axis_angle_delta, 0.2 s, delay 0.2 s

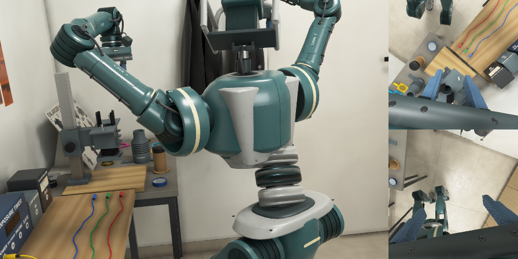R 334 -344 486, 0 0 -100, 0 -100 0, 110. L 387 234 391, -4 3 -100, 3 100 2, 42. Base. Camera -762 698 562, 81 -53 -27, -56 -82 -7

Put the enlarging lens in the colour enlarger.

right position: 0.0 -0.1 0.0
left position: -0.2 0.8 -0.4; rotation: 0.02 -0.01 1.00 4.3
base: 0.0 0.0 0.0
